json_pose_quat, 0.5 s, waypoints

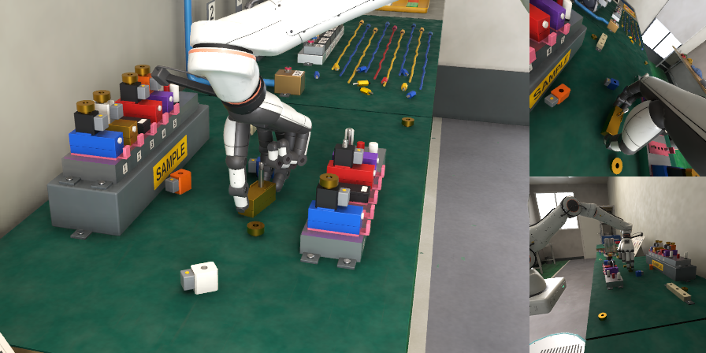R 632 184 34, 0 0 -100, -23 -97 0, 71, tips 21 21 177, 33 114 178, 9 114 178, -14 57 86, -30 57 77. Base. Camera 350 1157 517, 24 -88 -41, -96 -27 2
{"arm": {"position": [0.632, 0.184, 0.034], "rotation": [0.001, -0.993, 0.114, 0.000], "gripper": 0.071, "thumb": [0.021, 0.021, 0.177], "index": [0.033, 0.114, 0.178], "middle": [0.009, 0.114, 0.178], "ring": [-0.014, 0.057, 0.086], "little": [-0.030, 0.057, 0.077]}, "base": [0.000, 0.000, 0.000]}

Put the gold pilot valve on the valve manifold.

{"arm": {"position": [0.632, 0.185, 0.048], "gripper": 0.056, "thumb": [0.024, 0.060, 0.168], "index": [0.032, 0.093, 0.175], "middle": [0.008, 0.093, 0.173], "ring": [-0.015, 0.059, 0.081], "little": [-0.030, 0.059, 0.073]}}
